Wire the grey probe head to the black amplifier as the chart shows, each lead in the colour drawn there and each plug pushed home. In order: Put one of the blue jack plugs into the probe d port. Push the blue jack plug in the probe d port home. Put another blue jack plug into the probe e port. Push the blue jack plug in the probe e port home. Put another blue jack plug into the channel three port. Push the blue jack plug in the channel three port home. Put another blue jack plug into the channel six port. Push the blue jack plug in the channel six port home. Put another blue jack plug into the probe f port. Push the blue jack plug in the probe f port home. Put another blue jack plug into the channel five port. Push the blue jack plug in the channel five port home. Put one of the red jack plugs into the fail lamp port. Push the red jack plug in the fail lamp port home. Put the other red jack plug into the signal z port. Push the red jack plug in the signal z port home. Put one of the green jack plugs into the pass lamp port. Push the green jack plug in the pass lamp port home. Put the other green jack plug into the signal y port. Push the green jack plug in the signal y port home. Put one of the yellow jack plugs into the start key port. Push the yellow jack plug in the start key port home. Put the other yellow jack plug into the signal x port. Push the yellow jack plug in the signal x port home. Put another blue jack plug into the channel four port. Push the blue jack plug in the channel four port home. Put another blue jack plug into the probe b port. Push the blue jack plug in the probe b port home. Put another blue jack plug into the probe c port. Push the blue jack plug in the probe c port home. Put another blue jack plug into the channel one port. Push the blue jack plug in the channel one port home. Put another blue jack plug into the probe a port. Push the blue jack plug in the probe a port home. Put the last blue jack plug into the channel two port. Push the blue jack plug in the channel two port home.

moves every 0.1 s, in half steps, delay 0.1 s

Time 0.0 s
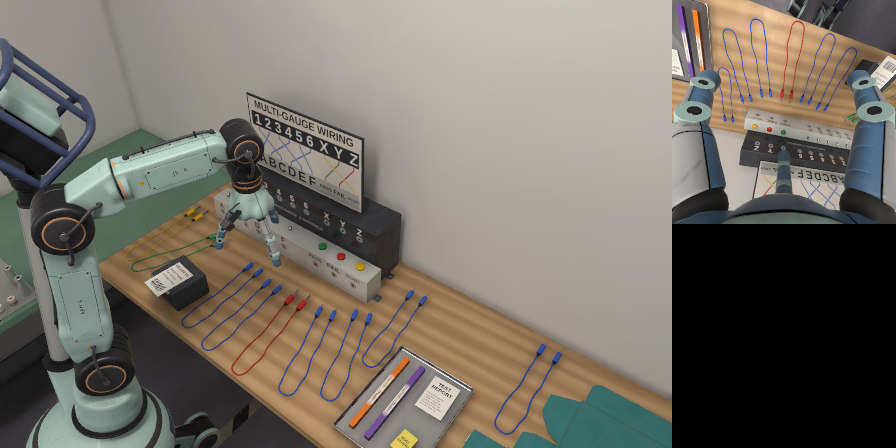C540 R453698476499600499440500580142t500418647i571541647m429541647e375651439

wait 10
R500504500
R500516500e500514502
R500530502e500530502
R500542500e501542504
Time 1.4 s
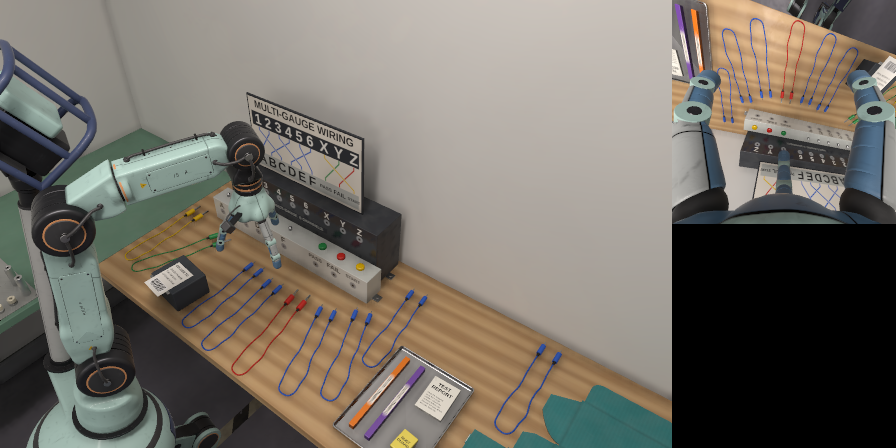C540 R453702476499600499440500580142t500418647i571541647m429541647e375654439

R502550500e501544504
R502554502e501546504
R500548502e501546504
R500542500e501546504
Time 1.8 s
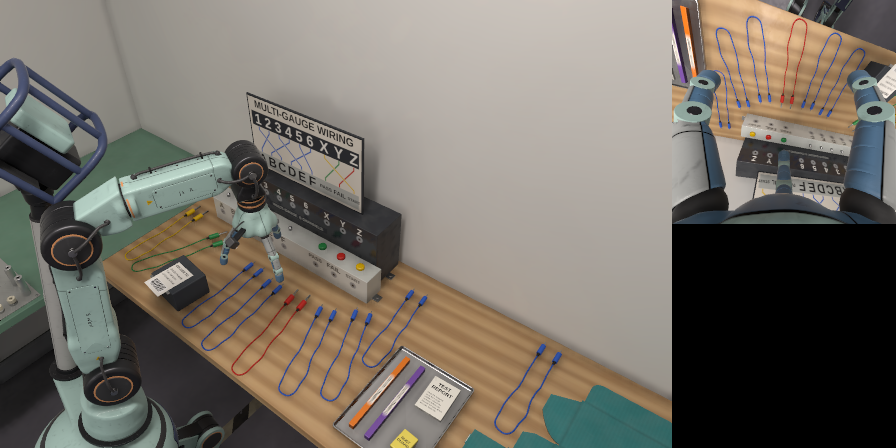C540 R453713476499600499440500580142t500418647i571541647m429541647e375663440

R500542500e501546504
R500538500e501544504
R500540500e501544504
R500538500e499542504
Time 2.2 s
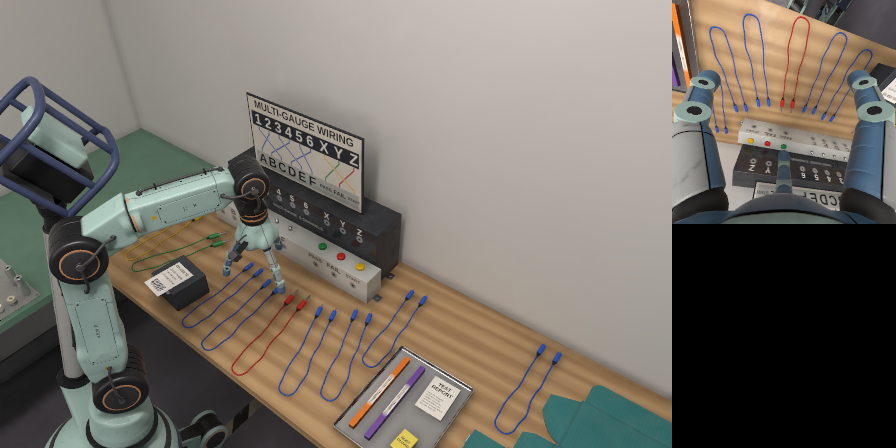C540 R453722476499600499440500580142t500418647i571541647m429541647e375673441

R498538498e499542504
R498538498e497542505
R498534498e499540504
R498524498e498534502
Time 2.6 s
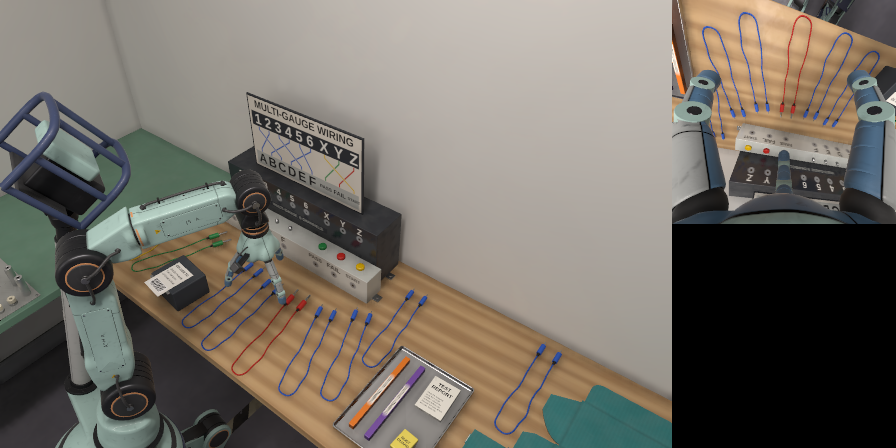C540 R453730476499600499440500580142t500418647i571541647m429541647e374682442

hold
R500502500
hold
hold
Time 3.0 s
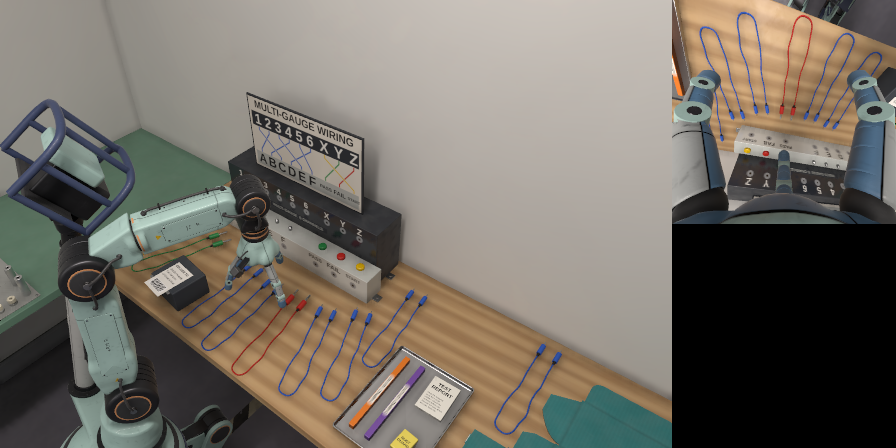C540 R452731476499600499440500580142t500418647i571541647m429541647e374684442

hold
hold
B497504505
B490510514
B482518525
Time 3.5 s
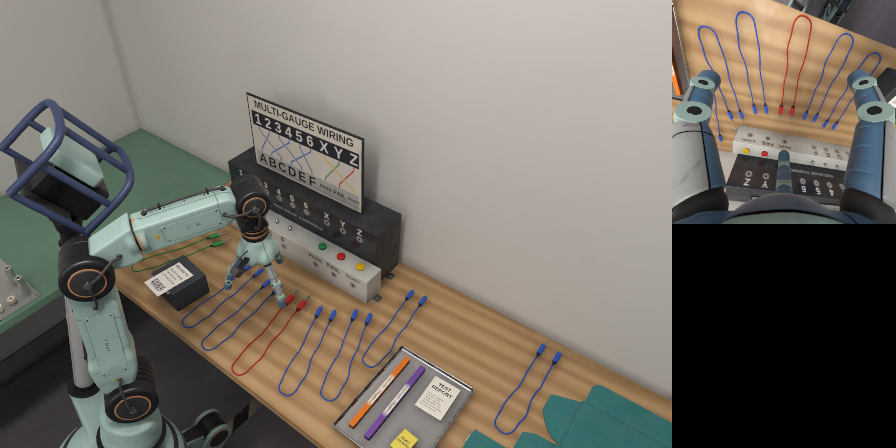C540 R450732478499600499438500579142t500418647i571541647m429541647e371684442

B475524533
B471529540
B469531543
B469530543
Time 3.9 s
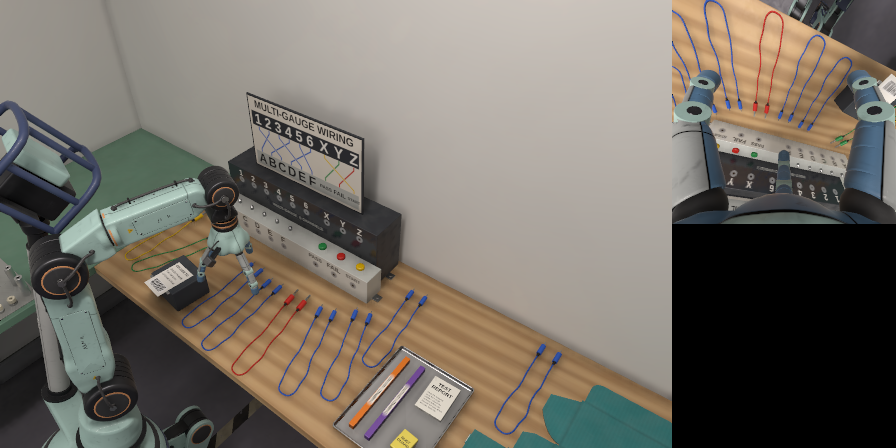C540 R428732488499600499430500571142t500418647i571541647m429541647e354684444

B471528539
B475524533
B482518525
B490510515
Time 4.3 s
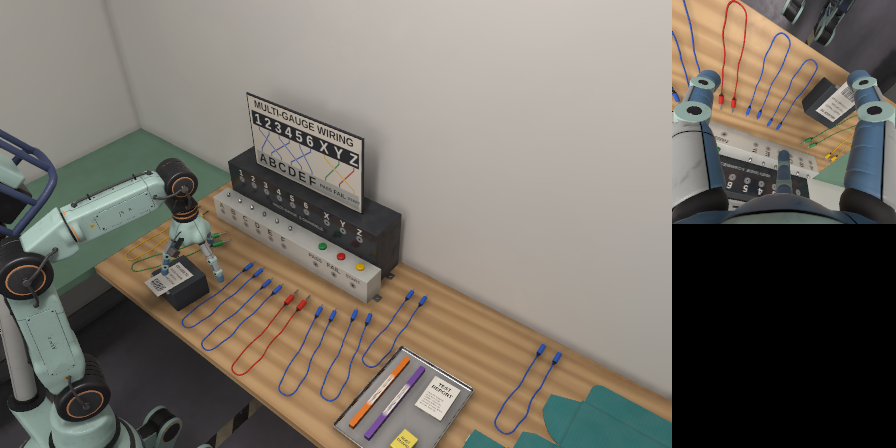C540 R406731494500600499423500564142t500418647i571541647m429541647e338684443

hold
hold
hold
hold
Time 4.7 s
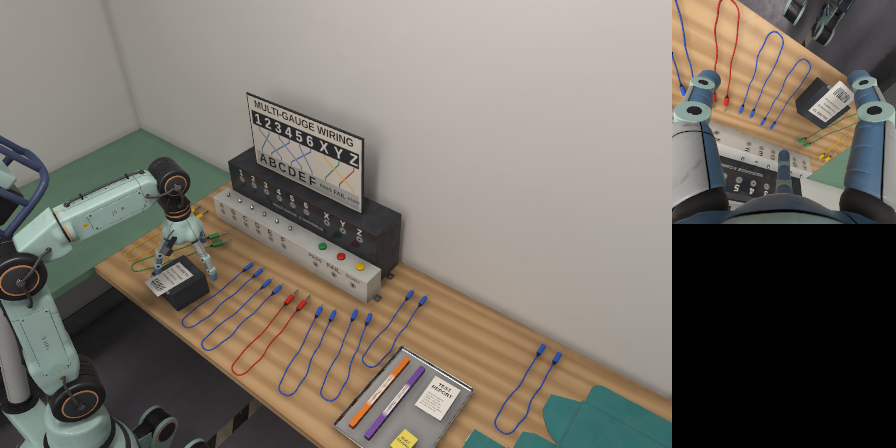C540 R406732495499600499422500563142t500418647i571541647m429541647e338684443

hold
R502506512504516499500t500509500i492495500m508495500
R505512523505534497500t500512500i490494500m510494500
R509518533509550496500t500511500i491495500m509495500
R510522537514558497500t500508499i491495499m509495499
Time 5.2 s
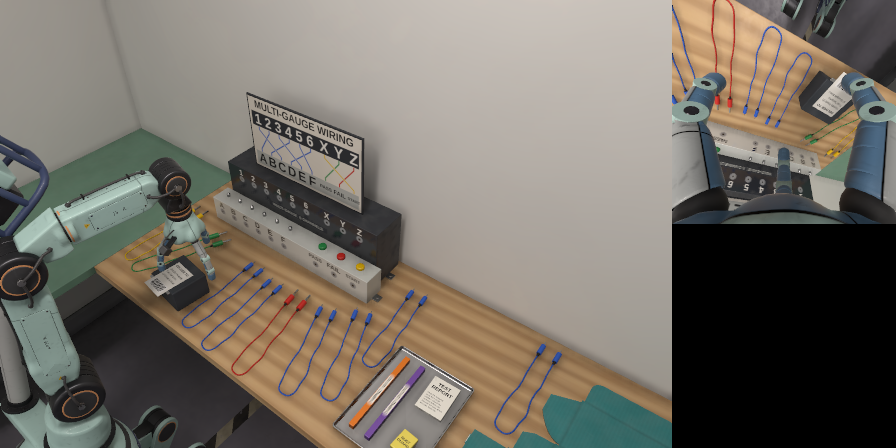C540 R406733498501600502434499575127t500428647i562536647m438536647e338684443

R511524541514562499500t500506500i491495500m509495500
R509524541514562499500t500505500i491495500m509495500
R509524543516564499500t500506500i490494500m510494500
R509522541516564501500t500507500i490494500m510494500
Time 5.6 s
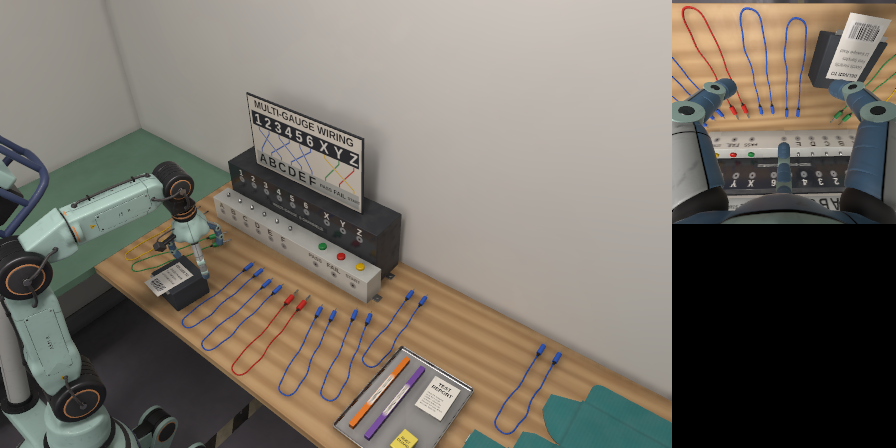C540 R409739507506599510475491597107t500436647i552530647m448530647e340684443

R511522541517564503500t500508500i490494500m510494500
R511524541517562503500t500508500i490494498m510494498
R511524541519562504500t500508500i490494494m510494494
R511524541519562504500t500508500i490494490m510494490
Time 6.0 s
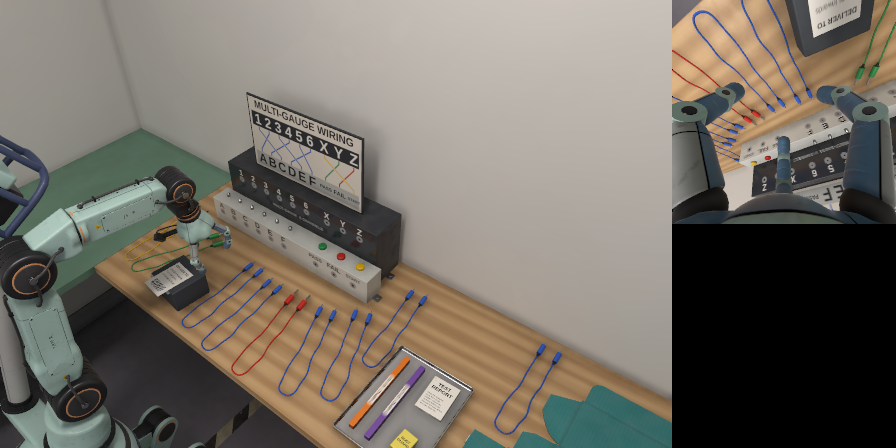C540 R411744517511598518523480595081t500446647i539522646m461522646e342685444

R509524541520562506500t500508500i489494488m511494488
R509522541522560506500t500512494i490495491m510494491
R511522543522560508500t500512491i490495496m510495496
R509526543522560510500t500512488i491495499m509495499
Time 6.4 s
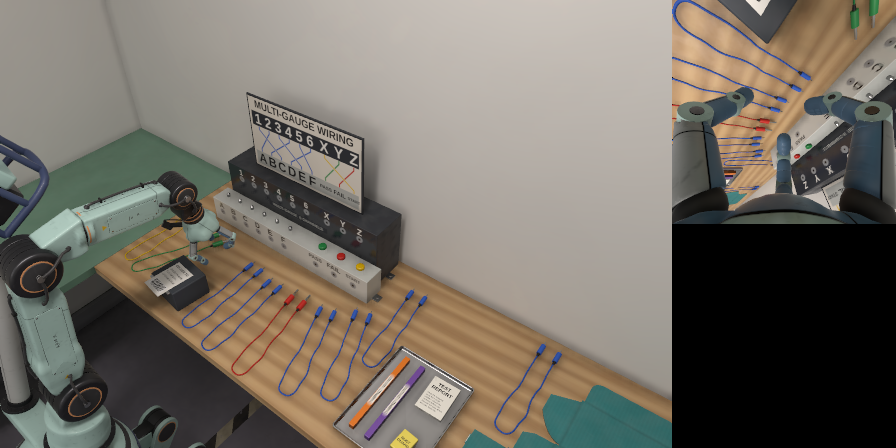C540 R413749526518595526564469570051t500459644i526515633m474515633e345685445

R511530541524558509500t500512491i495497500m505497500
R511534541524558509500t500509495i495497500m505497500
R513544542527560511500t500507498i496497500m504498500
R515554542527558513500t500505500
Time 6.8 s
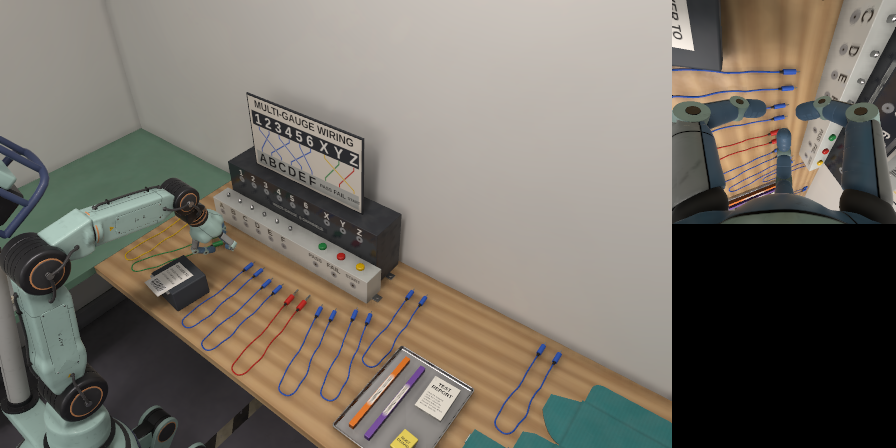C540 R416756536524592532589466530031t500473633i519511633m482511633e348686448

R518570537525554513500t500504500
R519582533523548512500t500507500
R516572525518536508500t500504499i497498498m503498498
R511554514513524505500t500504500i500500499m500500499
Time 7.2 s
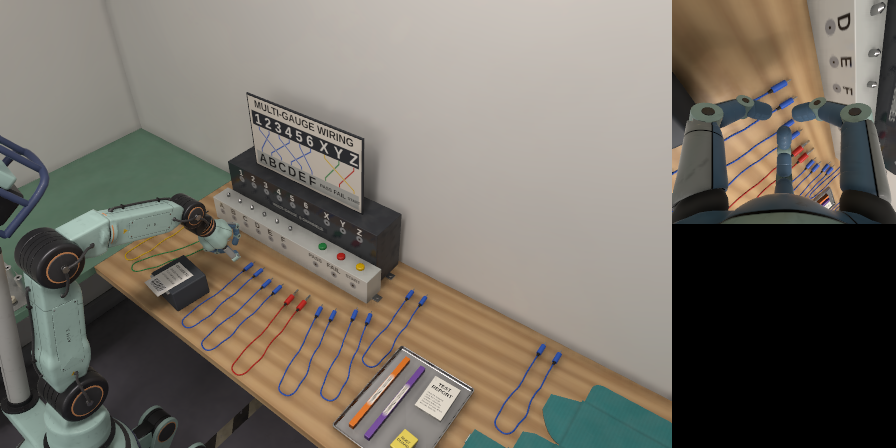C540 R420771544529588538596473488022t500479633i516509633m484509633e353687454

R508530507i500501500
Rt500501500m499501501
hold
hold
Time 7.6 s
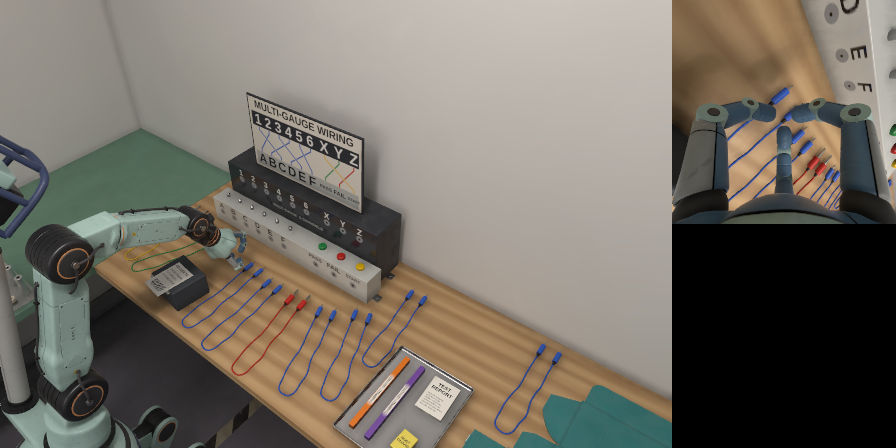C540 R421777545531587539595475480021t500482633i515509632m484510633e354688456

hold
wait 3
R510522508
R518544517
R521552520
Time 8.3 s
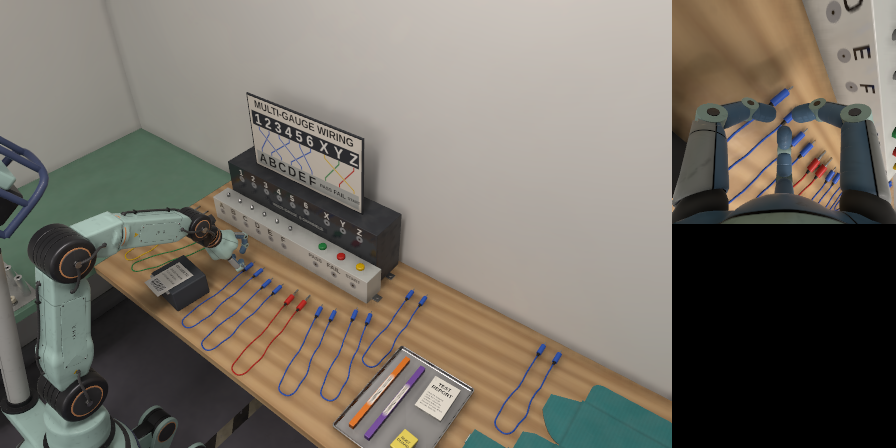C540 R423781547531587539595475480021t500482633i515509633m484510633e356689459

R516548517500498500500
R508542511
R503536504
R500526500
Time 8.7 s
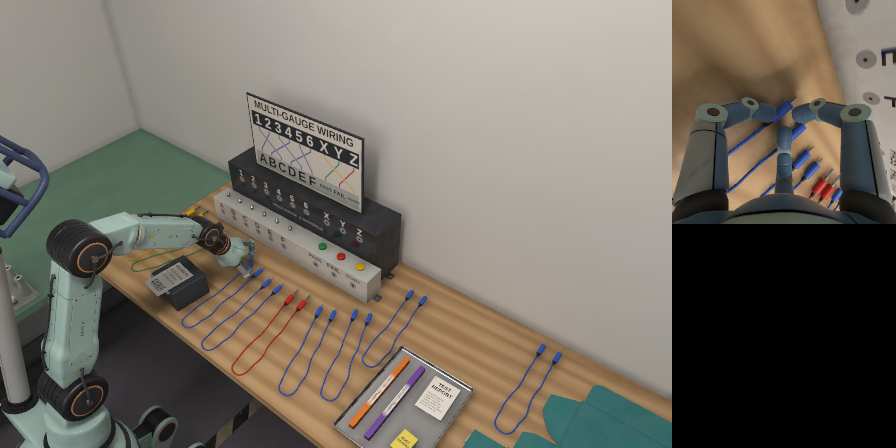C540 R425791549530587539595475481021t500482633i515509633m484510633e361692464

R500518500t500505500i496497500m504497500
R500510500
R500506500t500505500i500499500m504497500
R500508498500500500500t500499500i499500500
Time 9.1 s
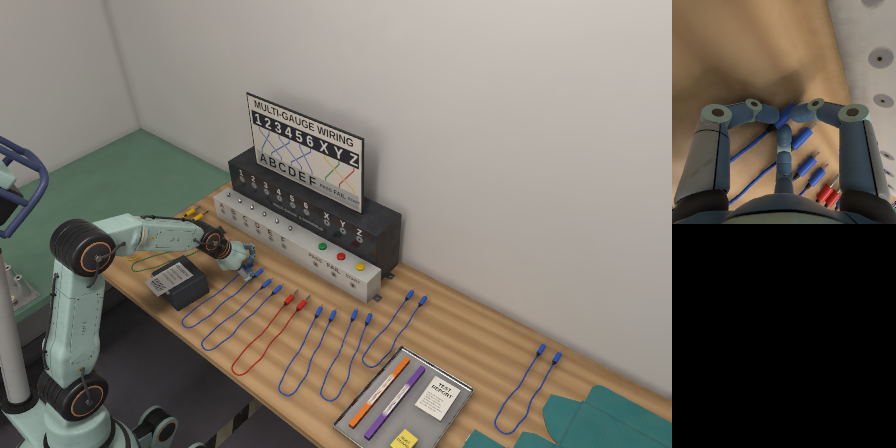C540 R425793549531587540595475481015t500486633i515508633m487508633e361692465

Rt500502498i495497497m504498497
R500508500i494497497m504497497
R500510500t500503498
Rm503498498
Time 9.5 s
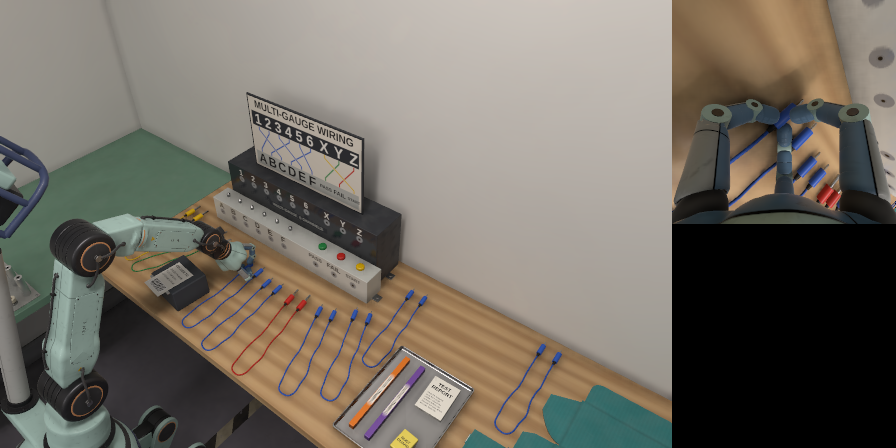C540 R425793549531586540595475481013t500486632i513507631m489507632e361692465

Ri497498500
Rm503497498
hold
R500506498
R500494498i499500502
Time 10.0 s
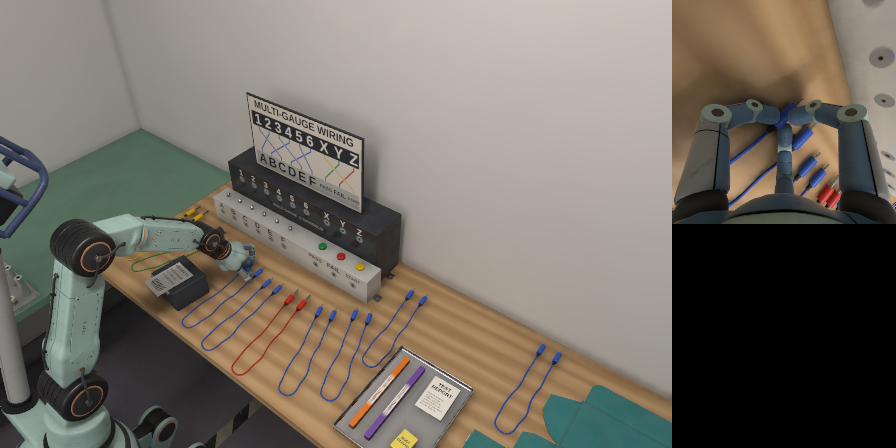C540 R425793549531586540595475481012t500486632i512507630m489508632e361692465

R500480498
R500468498t500503498i499500501m503496497
R496462501502500498500i499499499m504495496
R492460518502500489500t500504498i498499499
